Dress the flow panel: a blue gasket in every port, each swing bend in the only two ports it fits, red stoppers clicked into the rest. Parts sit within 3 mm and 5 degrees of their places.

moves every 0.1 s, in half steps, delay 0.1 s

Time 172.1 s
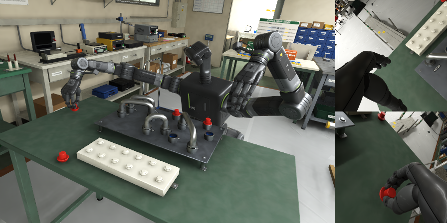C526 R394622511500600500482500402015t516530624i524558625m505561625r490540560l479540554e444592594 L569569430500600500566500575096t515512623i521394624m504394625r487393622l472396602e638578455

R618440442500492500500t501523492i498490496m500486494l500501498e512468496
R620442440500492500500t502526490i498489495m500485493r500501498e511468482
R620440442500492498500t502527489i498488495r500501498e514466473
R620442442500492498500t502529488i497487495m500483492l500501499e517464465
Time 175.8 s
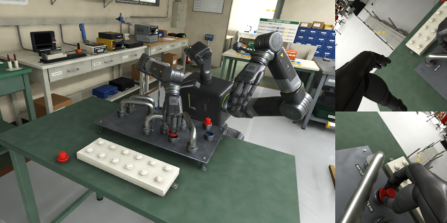C526 R518613448500600500506500400015t515529624i523557625m507561626r489543556l478542551e479570543 L570569430500600500566500575096t515512623i521394624m504394625r487393622l472396602e638578455

R500514502
R501514504t501520493i499493497m499487494
R501514504
R501514504
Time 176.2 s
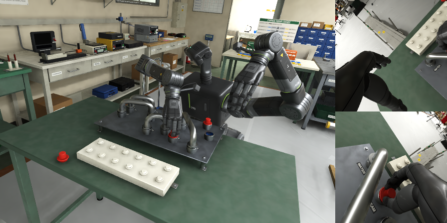C526 R518616448500600500506500400015t515529624i524557625m506560625r489543556l478542551e478571542 L570569430500600500566500575096t515512623i521394624m504394625r487393622l472396602e638578455

R500520502t502525491i498492497m499486493
R498524502t503528490i498491497m499484493
R498528502t503530488i498489496m499483492
R498528502t503531488i498487495m499485493
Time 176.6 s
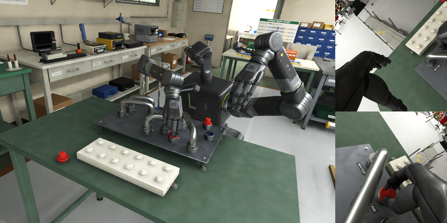C526 R518616448500600499506499400014t515529624i523556625m506560625r489543556l478542551e478572542 L570569430500600500566500575096t515512623i521394624m504394625r487393622l472396602e638578455

Re502502498
Rt503530488
hold
hold
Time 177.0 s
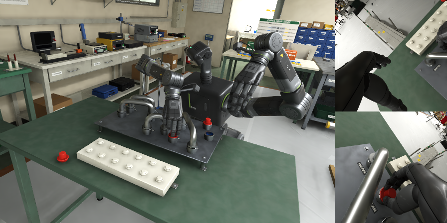C526 R518616448501600499506499400013t515529624i525555625m505560625r489543556l478542551e478571542 L570569430500600500566500575096t515512623i521394624m504394625r487393622l472396602e638578455

R498518502
R498508502500500502500
R498500502
R498494502
R498492502t503529489i497489495
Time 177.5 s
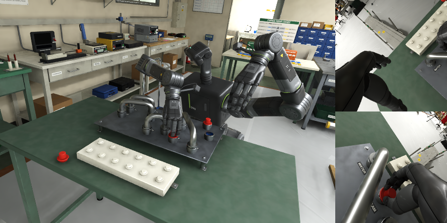C526 R518616448500600500506500400013t515529624i525555625m505560625r490543556l478542551e479571542 L570569430500600500566500575096t515512623i521394624m504394625r487393622l472396602e638578455

hold
Rt503528490i497490496m501486494
hold
hold
R500496502500498500500t501514496i498495498m500492497
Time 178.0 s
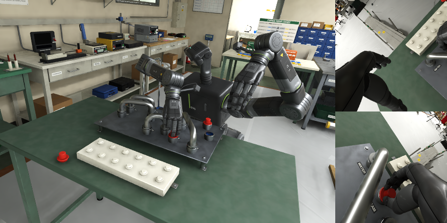C526 R518616448500600500506500400014t516529624i524556625m506560626r489543556l478542551e479571543 L570569430500600500566500575096t515512623i521394624m504394625r487393622l472396602e638578455

R500498502500496500500t499500500i500499500m499500500
R500498502500496500500t500499500i500500499m499501500
Rt500499499i501501499m499502499
Rt500499499i500502499m499502499
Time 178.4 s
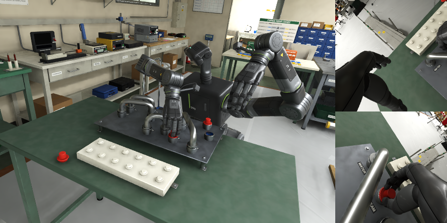C526 R518616448500600500508500400018t516527624i525557625m505562626r490543556l478542551e478571542 L570569430500600500566500575096t515512623i521394624m504394625r487393622l472396602e638578455

R496498503t499498499i500503500m500503499
R488488500t499493500i500512501m500508500r500498504l501498502
R475478498500504500500t499487500i500517501m501513500l500499502
R452474492500510500500t500491501i499515501r500498507l500499504
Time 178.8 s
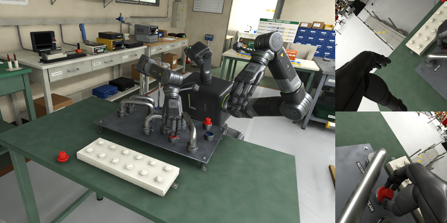C526 R516614447500600500508500400034t515520624i525568625m505570625r490542558l478541552e478571543 L570569430500600500566500575096t515512623i521394624m504394625r487393622l472396602e638578455

R429474485500514500500t500497500r500500504l500499503
R412478480500516500500m501502500r500500504l501498504
R410480480500518500500t500502500l501498503e498508498
R426486484500514500500r500500502l501499504e503506493
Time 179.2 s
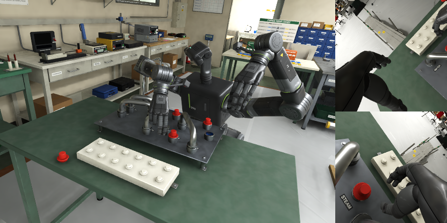C526 R500610443500600500497500400044t515517624i524576626m506576625r490541563l478539557e477573543 L569569430500600500566500575096t515512623i521394624m504394625r487393622l472396602e638578455

R448488490498510500500r500500502l500500502
R473494496l500500502
Rr500499501
hold
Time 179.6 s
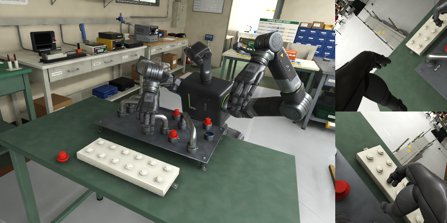C526 R493609442500600500492500400044t515517624i524576626m506576625r490540566l478539560e476573542 L570569430500600500566500575096t515512623i521394624m504394625r487393622l472396602e638578455

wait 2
B501500501
B506499510
B514497527
B523496545
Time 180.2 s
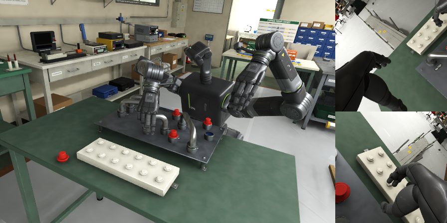C526 R496608437500600499496499400044t515517624i524576626m506576625r490540566l478539560e476573537 L573568429500600500564500577096t515512623i521394624m504394625r487393622l472396602e640578456

R498502498502500500500 B530495556
B533495560
B530495556
B524496545
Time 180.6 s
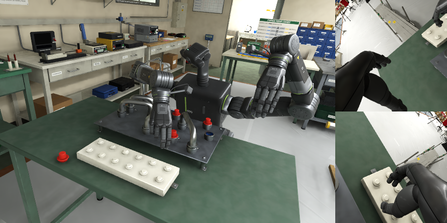C526 R511609415500600501513500401044t515517624i524576626m506576625r490540566l478539560e475573510 L588569419500600501549499587096t515512623i521394624m504394625r487393622l472396602e650578459

B515498528
hold
hold
hold
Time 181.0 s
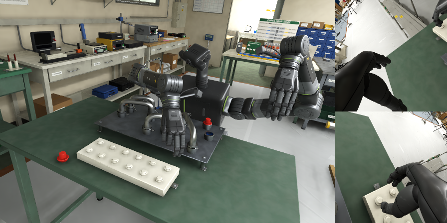C526 R516608410500600500518500402044t515517624i524576626m506576625r490540566l478539560e475573503 L594569418500600500545500589096t515512623i521394624m504394625r487393622l472396602e653578460

hold
hold
hold
hold
